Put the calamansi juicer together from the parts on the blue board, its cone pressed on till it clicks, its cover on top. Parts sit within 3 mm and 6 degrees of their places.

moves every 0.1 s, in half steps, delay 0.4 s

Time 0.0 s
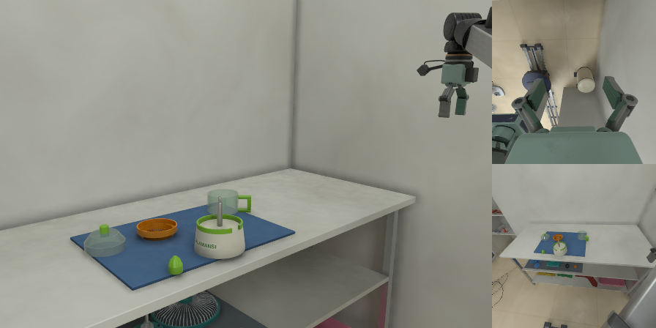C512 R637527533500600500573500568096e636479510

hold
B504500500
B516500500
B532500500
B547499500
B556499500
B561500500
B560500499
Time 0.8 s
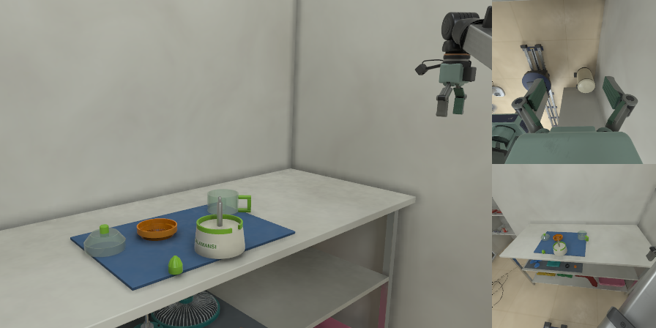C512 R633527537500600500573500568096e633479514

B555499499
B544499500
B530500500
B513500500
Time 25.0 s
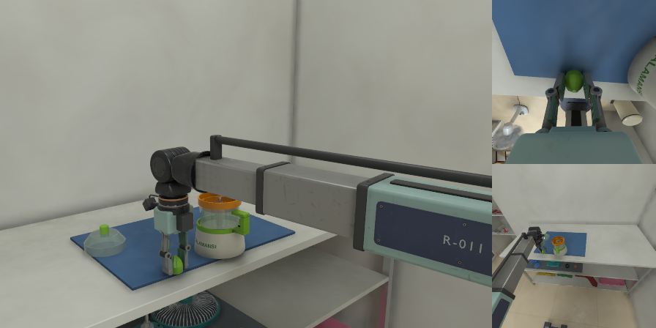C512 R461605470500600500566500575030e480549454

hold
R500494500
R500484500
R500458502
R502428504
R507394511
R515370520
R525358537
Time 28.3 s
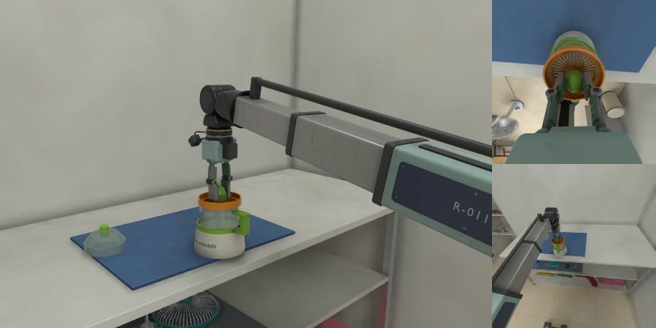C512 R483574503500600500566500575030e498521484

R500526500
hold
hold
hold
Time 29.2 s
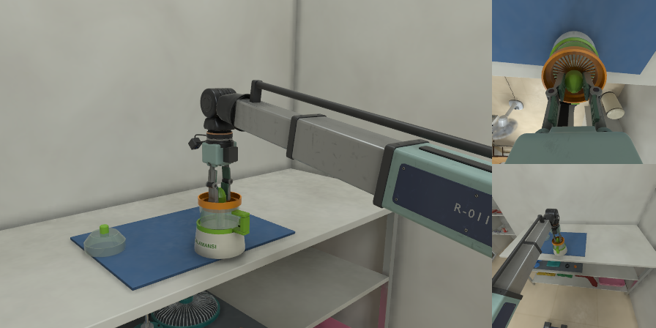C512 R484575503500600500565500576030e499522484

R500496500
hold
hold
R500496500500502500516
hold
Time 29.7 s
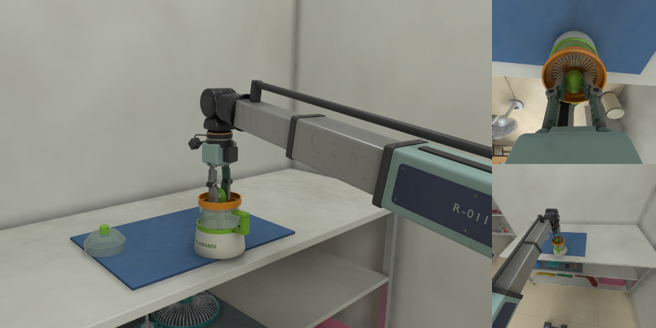C512 R484575503500600499565500576030e499522484

hold
hold
hold
hold
hold
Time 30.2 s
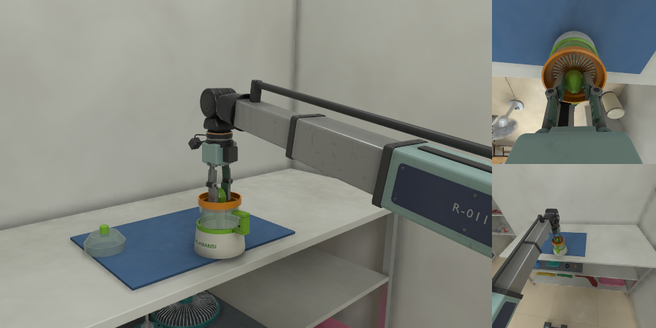C512 R484575503500600500566500575046e499522483

hold
R500496500
R500488500
R500472500
R498456500
R494440499
R482432498
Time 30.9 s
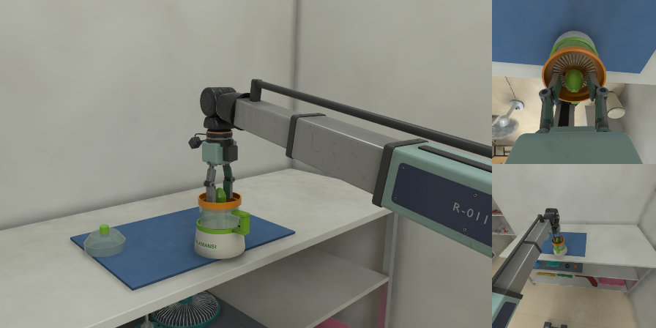C512 R484574503500600499566500575046e499521484

R453442498
R419462496
R386486494
R364506493
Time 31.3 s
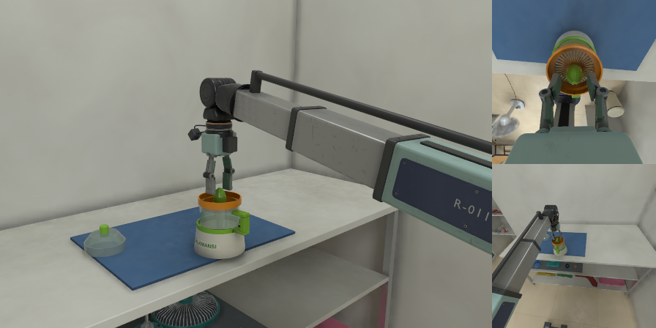C512 R483566503500600499566500575046e498514484

R354522493
R350532493500500500503
R352540493
R352546493
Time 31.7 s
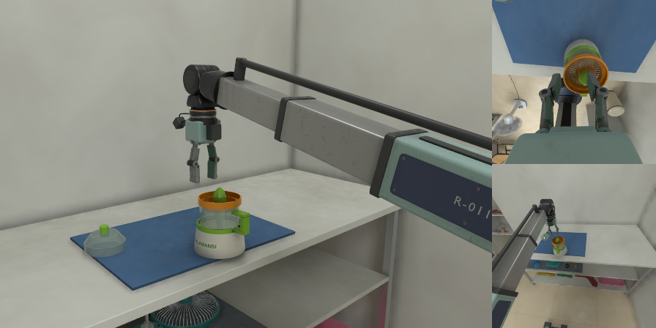C512 R469562502500600499566500575046e485511484

R354552493
R356556492
R358564492
R366568493502500502500
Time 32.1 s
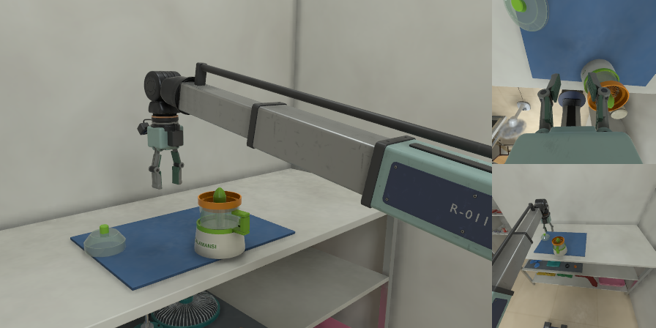C512 R446568502501600499566500575049e463515484

R384568495
R409564496
R439550498
R466536498
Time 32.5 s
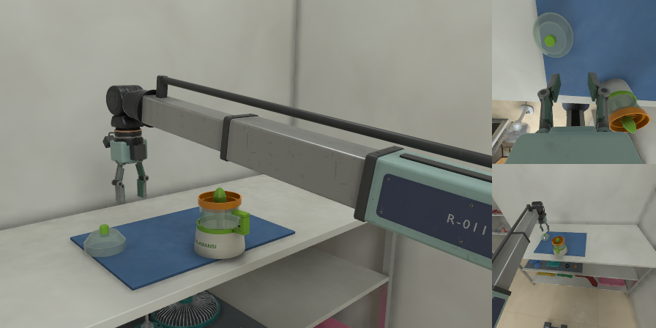C512 R424576501501600499566500575049e443523485

hold
hold
hold
hold
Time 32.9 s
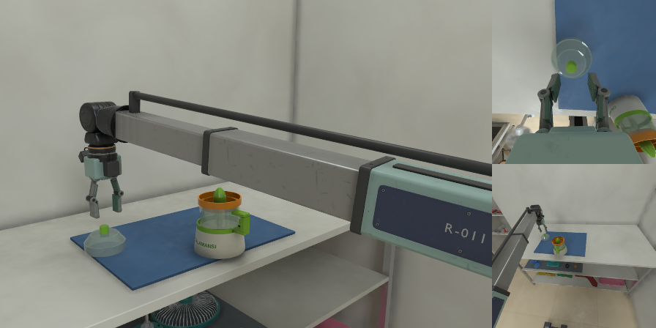C512 R413585500500600500566500575049e432530484

R500506500
R500514500
R500532500498498500500
R500544500
R500546500
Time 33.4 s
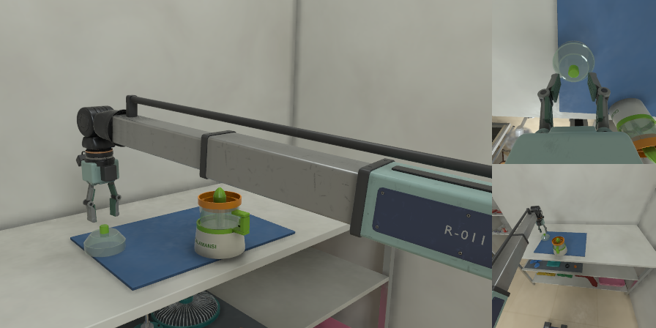C512 R412586500500600500566500575049e432531484

R500536500500500500500
R500522500
hold
hold
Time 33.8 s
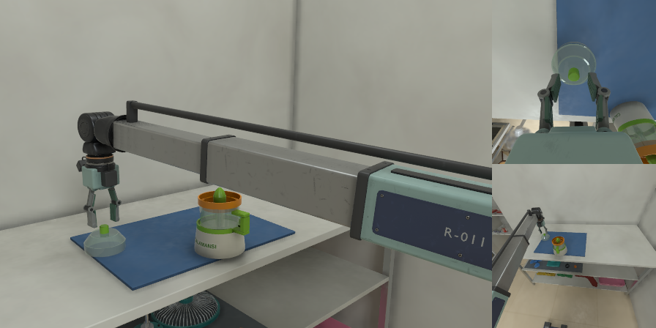C512 R412592500500600500565500576049e432536485

R500502500500500500468
hold
hold
hold
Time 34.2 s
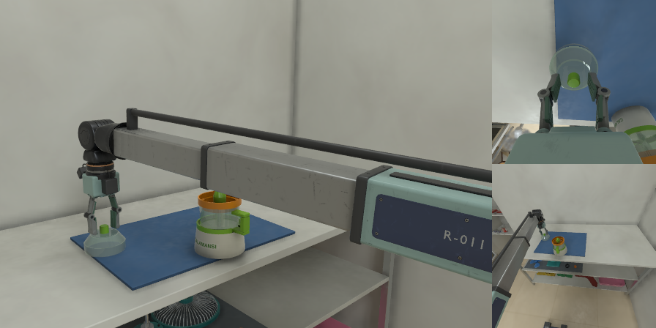C512 R412594500500600500566500575049e432539484

hold
R500500500
hold
R500500500500500500495
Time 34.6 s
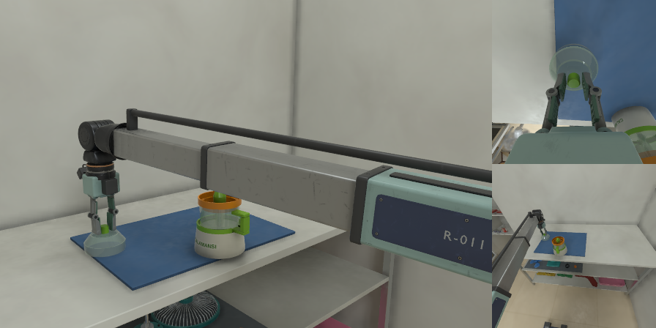C512 R412594500500600500566500576021e432539484

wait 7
R500494500
R500488500
R506466499
R516444500
R536420501
R561404502
R583398505
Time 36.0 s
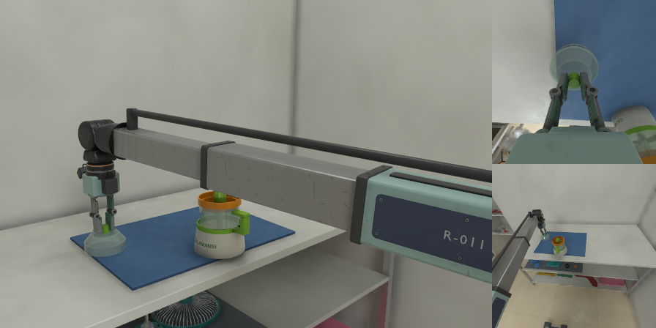C512 R412594500500600500566500576021e432537484

R601396505
R612404506
R618410505
R622416507
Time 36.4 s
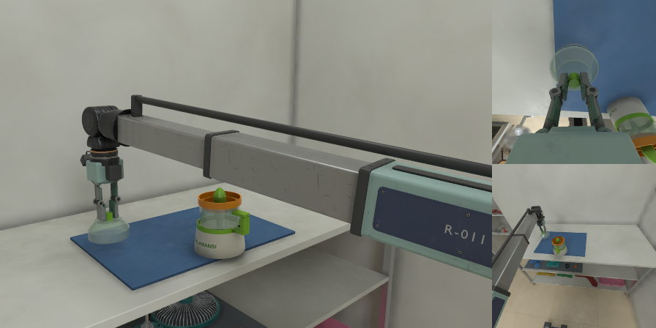C512 R417582500500600500566500576021e439526484

R626420506
R630426506
R634430505
R636438507
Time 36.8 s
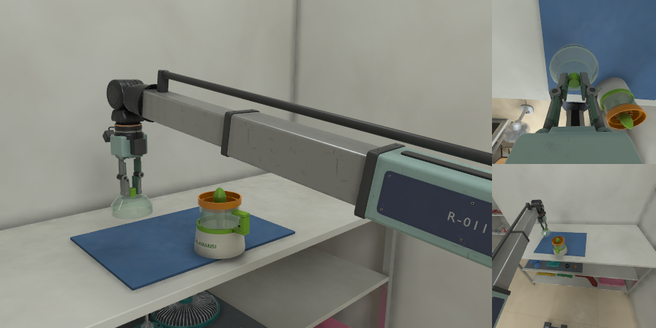C512 R434567501500600500566500575021e455513484

R638444507
R638458509
R632472507
R612496506
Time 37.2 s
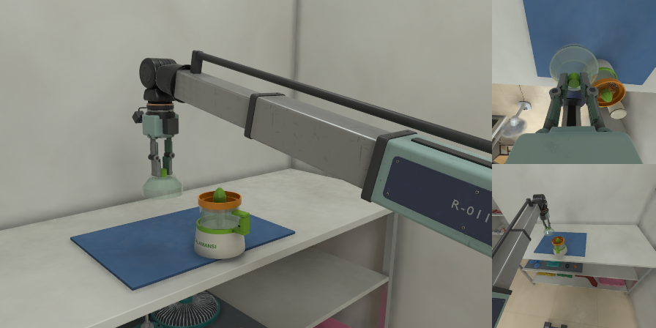C512 R454556502500600500566500576021e474504484

R585516503
R553524501
R528524500
hold
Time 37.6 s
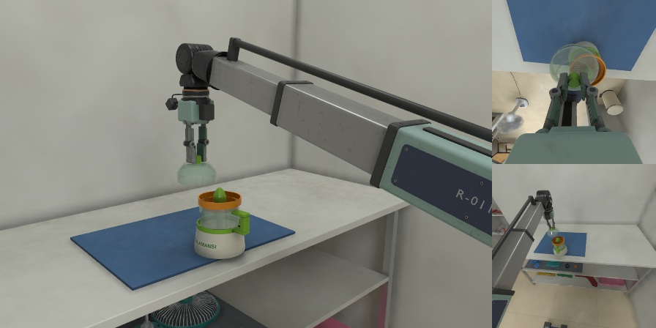C512 R474550503499600500566501576021e492499484

hold
hold
hold
R500504500
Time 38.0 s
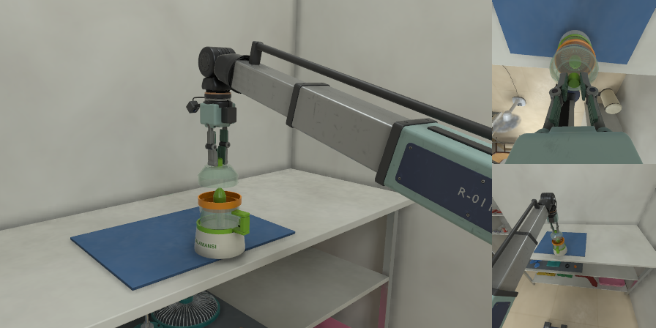C512 R483553503500600500566500576021e498502484

R500510500
R500524500
R500536500
R500544500
R500544500
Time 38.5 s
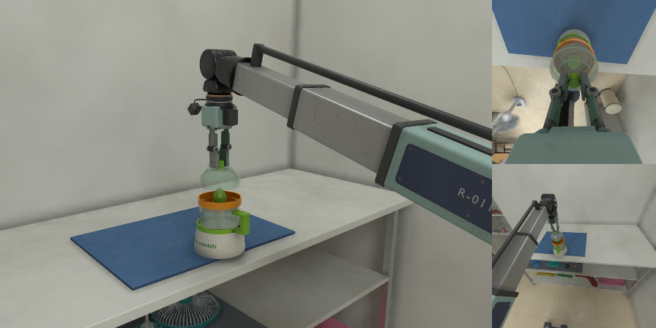C512 R483553503500600500566500576021e498503484

R500538500
R500530500
R500522500
R500516500
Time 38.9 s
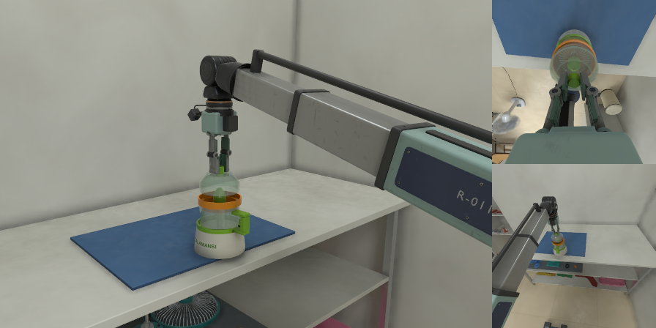C512 R483559503500600500566500576021e498508484

hold
hold
hold
R500502500500500500519
